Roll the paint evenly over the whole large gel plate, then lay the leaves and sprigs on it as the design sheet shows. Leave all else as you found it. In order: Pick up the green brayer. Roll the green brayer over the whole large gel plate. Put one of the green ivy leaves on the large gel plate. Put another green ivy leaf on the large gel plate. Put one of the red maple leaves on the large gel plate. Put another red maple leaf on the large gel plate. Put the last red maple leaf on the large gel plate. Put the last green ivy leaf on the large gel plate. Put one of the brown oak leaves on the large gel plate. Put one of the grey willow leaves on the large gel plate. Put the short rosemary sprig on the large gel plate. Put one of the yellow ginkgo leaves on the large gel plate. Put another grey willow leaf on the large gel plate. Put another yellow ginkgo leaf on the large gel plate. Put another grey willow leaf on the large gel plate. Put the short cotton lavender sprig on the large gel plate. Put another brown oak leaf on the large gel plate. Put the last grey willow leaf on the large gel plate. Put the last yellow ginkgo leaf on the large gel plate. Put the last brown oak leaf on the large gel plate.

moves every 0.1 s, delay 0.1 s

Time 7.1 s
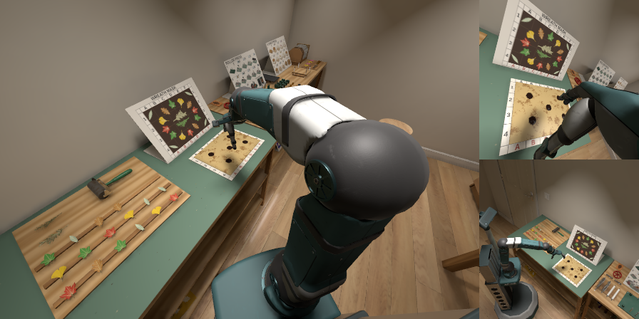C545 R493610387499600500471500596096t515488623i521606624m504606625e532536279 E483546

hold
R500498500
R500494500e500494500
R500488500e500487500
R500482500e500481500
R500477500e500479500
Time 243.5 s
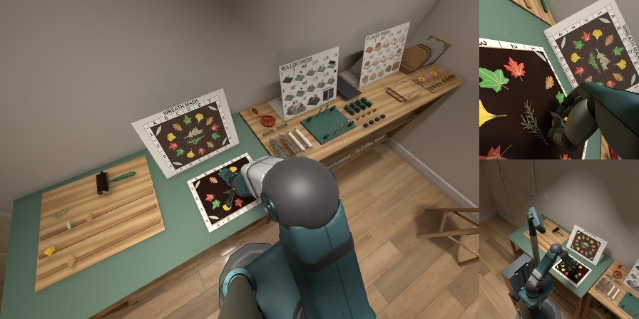C560 R492692329518597515431502572002t518533607i518557609m507544571e520559269 E558560

R499500499 B498500473
B499500484
R499500500
hold
hold
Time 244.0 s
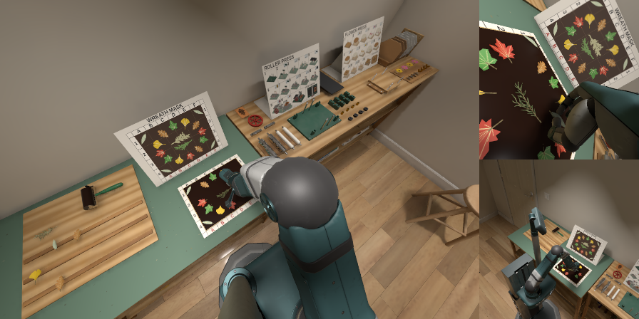C560 R491692329518597515431502572002t518533607i518557609m507544571e521559269 E558560

hold
B502500500
B510500501
B524500502
B539500504
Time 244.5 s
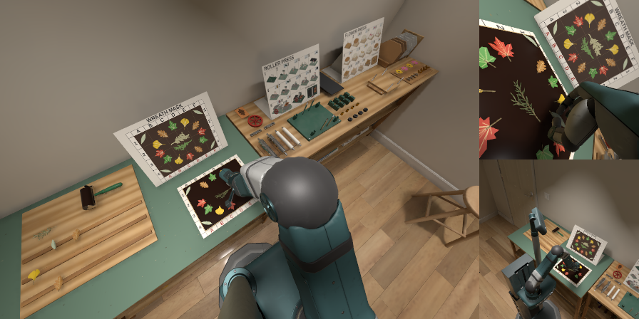C560 R492692330518597515431502572002t518533607i518557609m507544571e522559270 E558560

B551500505
B558500507
B560500507
B558500507
R499500499500500500500 B551500506
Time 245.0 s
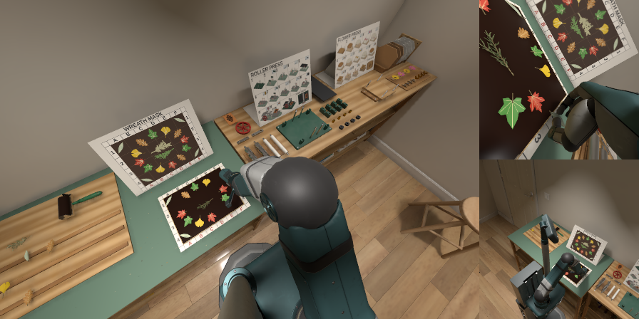C560 R491692329518597515431502572002t518533607i518557609m507544571e518560268 E558560

R499500499 B541500506
B527500504
hold
hold
hold
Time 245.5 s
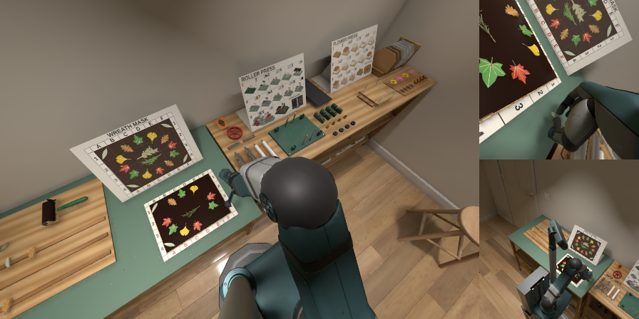C560 R491692329518597515431502572002t518533607i518557609m507544571e521560269 E558560

R498496490501497499500 B501500500
R497493478501493497500
R493492461502487495500
R489494448503483494500
R488498442504480494500
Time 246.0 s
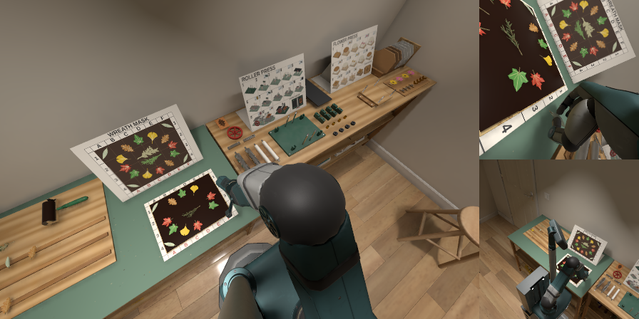C560 R489689315521595521420504560002t518533607i518557609m507544571e519554262 E558560

R489503443503480494500
R491511456502484495500
R493517472501490497500
R496517487500495499500
R498512495
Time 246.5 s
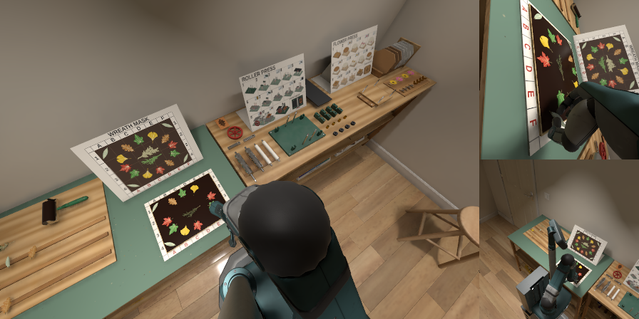C560 R485694297522593530408508539002t518533607i518557609m507544571e513554258 E558560

R498506498i500499500
R499502499t500499500i500501500
R500500500500500500500t500496501i500503500
Rt500494501i500505500
R500500500t500498500i499506500m500500501
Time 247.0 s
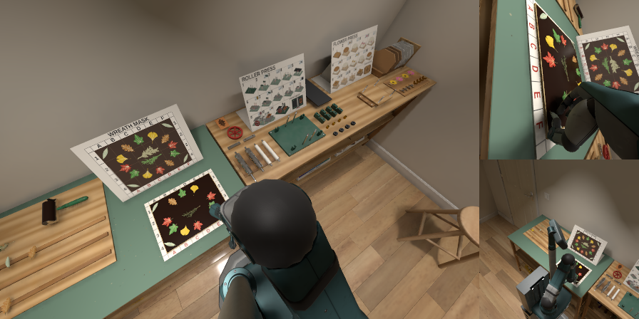C560 R485696296522593530408509539005t518531607i518559609m507544571e511557260 E558560

Ri499504499m500500502
Rt500502499
Rm500500502
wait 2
R499490502t499489501i499512500
R495482506499502501500t497486501i498514500
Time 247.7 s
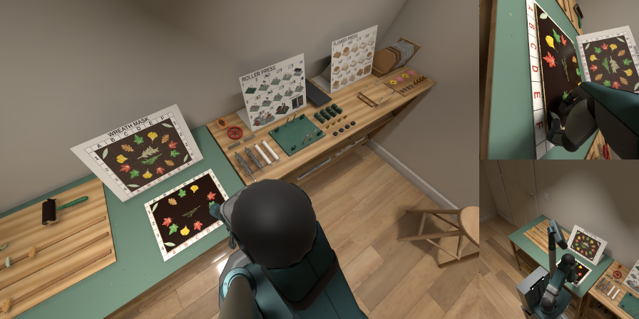C560 R485696296522593530408509539009t518530606i518564608m507543574e512555259 E558560

R484483520497506503500
R473490535495510505500
R466496544494513507500
R464499546494514508500t500499500
R465501544495513508500t501499500
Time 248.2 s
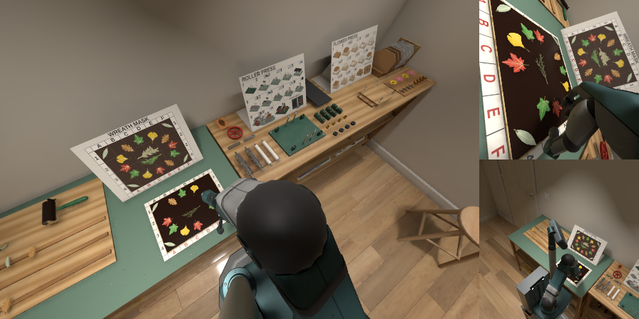C560 R473690311518596520415505552029t515517607i516577608m507544574e511557261 E558560

R467503542495512507500
R474504534496510506500
R482504523498507505500
R491502511
R497500504500501501500
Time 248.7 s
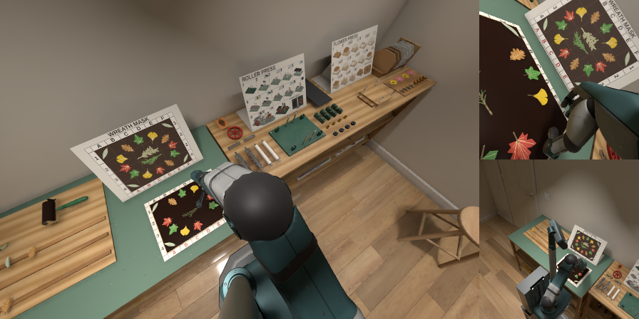C560 R459692328511599510425501566030t516516607i516578608m507544574e507566267 E558560

hold
hold
hold
B497500500
B492500500
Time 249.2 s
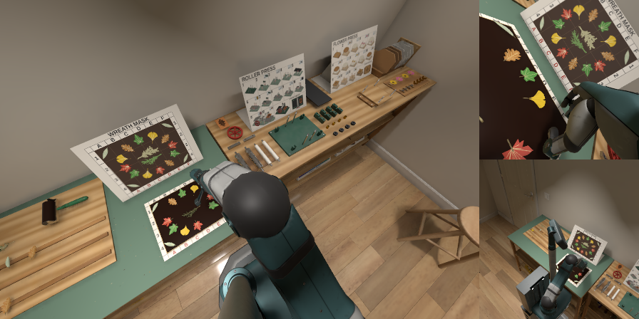C560 R458692329510599510425501567030t516516607i516578608m507544574e507566267 E558560

B485500500
R499500499 B479500500
B474500499
B469500499
B463500499
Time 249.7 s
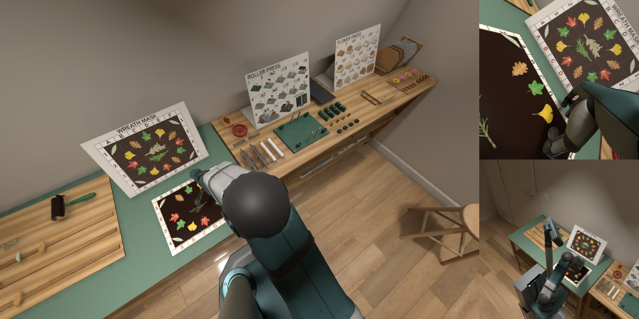C560 R458692329510599510425501567030t516516607i516578608m507544574e509566268 E558560

B457500499
B452500499
B447500499
B443500499
B440500499
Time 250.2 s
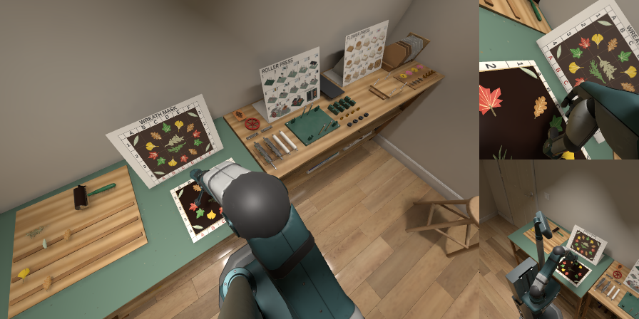C560 R458692328510599510425501567030t516516607i516578608m507544574e510566269 E558560

B436500499
B433500499
B430500499
B428500499
B426500498
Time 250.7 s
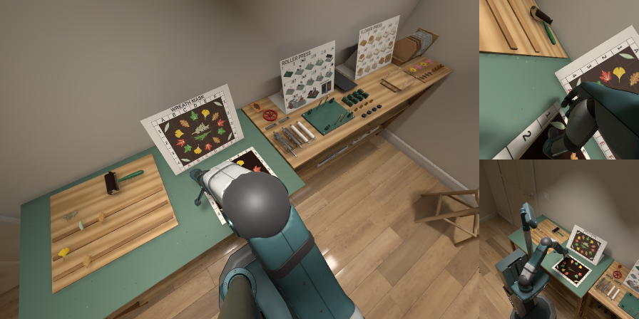C560 R458692329510599510425501567030t516516607i516578608m507544574e507566267 E558560

B425500498
B423500499
B423500499
B424500499
B424500499
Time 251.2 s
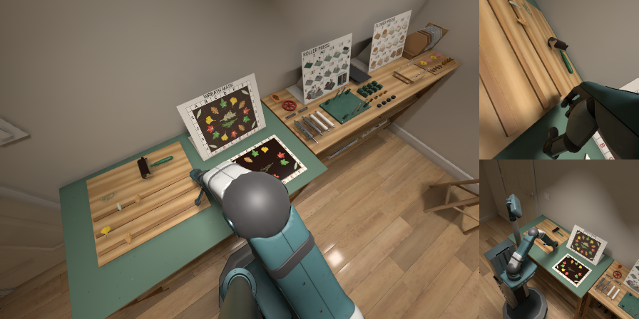C560 R459692329510599510425501567030t516516607i516578608m507544574e507566267 E558560

B425500499
B427500498
B429500498
B432500499
B435500499
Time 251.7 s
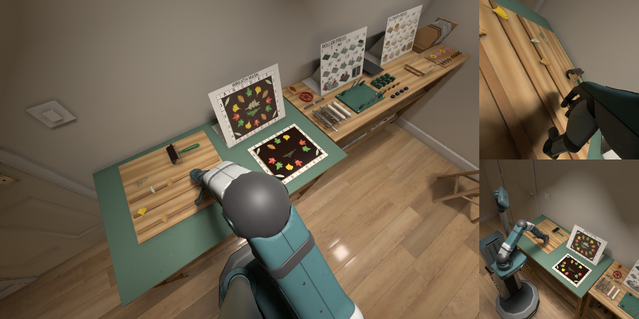C560 R459692329510599510425501567030t516516607i516578608m507544574e510566269 E558560

B438500499
B441500499
B446500499
B451500499
B456500499
